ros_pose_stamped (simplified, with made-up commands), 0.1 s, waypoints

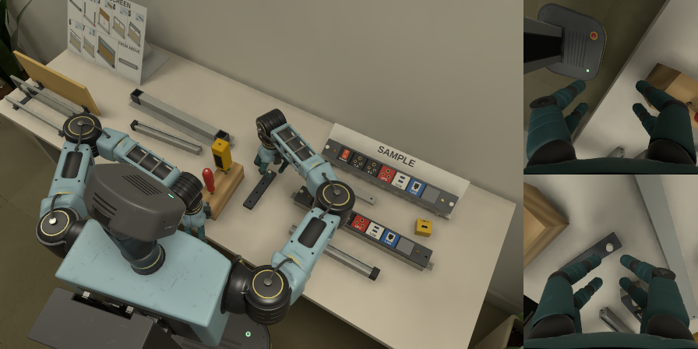R 546 -101 804, 0 0 -100, 67 -74 0, 24, tips 19 -20 131, 19 20 131, -19 20 131, -19 -20 131. L 278 42 809, 0 0 -100, 96 27 0, 66, tips 19 41 131, 19 -41 131, -19 -41 131, -19 41 131. Base. Camera -153 -324 1902, 51 19 -84, 30 -95 -3
right_pose: {position: {x: 0.5458, y: -0.1006, z: 0.8042}, orientation: {x: 0.932, y: 0.361, z: -0.002, w: 0.001}}
right_gripper: {position: 0.0240}
right_thumb: {thumb_x: 0.0186, thumb_y: -0.0199, thumb_z: 0.1309}
right_index: {index_x: 0.0186, index_y: 0.0204, index_z: 0.1311}
right_middle: {middle_x: -0.0186, middle_y: 0.0203, middle_z: 0.1310}
right_ring: {ring_x: -0.0186, ring_y: -0.0202, ring_z: 0.1312}
left_pose: {position: {x: 0.2781, y: 0.0421, z: 0.8092}, orientation: {x: 0.604, y: 0.797, z: -0.003, w: 0.000}}
left_gripper: {position: 0.0665}
left_thumb: {thumb_x: 0.0186, thumb_y: 0.0413, thumb_z: 0.1314}
left_index: {index_x: 0.0186, index_y: -0.0414, index_z: 0.1311}
left_middle: {middle_x: -0.0186, middle_y: -0.0415, middle_z: 0.1311}
left_ring: {ring_x: -0.0186, ring_y: 0.0412, ring_z: 0.1311}
base: {forward: 0.0000, left: 0.0000, turn_left: 0.000}

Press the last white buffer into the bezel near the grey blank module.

right_pose: {position: {x: 0.5452, y: -0.0987, z: 0.7842}, orientation: {x: 0.922, y: 0.387, z: -0.002, w: 0.001}}
right_gripper: {position: 0.0245}
right_thumb: {thumb_x: 0.0186, thumb_y: -0.0202, thumb_z: 0.1317}
right_index: {index_x: 0.0186, index_y: 0.0203, index_z: 0.1312}
right_middle: {middle_x: -0.0186, middle_y: 0.0202, middle_z: 0.1311}
right_ring: {ring_x: -0.0186, ring_y: -0.0203, ring_z: 0.1315}
left_pose: {position: {x: 0.2784, y: 0.0416, z: 0.8092}, orientation: {x: 0.604, y: 0.797, z: 0.001, w: 0.006}}
left_gripper: {position: 0.0672}
left_index: {index_x: 0.0186, index_y: -0.0411, index_z: 0.1311}
left_middle: {middle_x: -0.0186, middle_y: -0.0412, middle_z: 0.1311}
base: {forward: -0.0003, left: 0.0003, turn_left: 0.001}
